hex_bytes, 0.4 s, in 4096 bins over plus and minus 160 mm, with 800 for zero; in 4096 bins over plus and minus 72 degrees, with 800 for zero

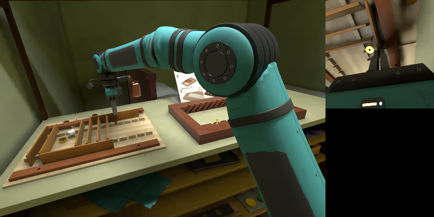R -241 293 732, 0 100 0, -31 0 95, 5. Base. Camera 346, -2 37 93, 100 7 0

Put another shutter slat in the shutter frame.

7FC80370A800800800FFF800800800
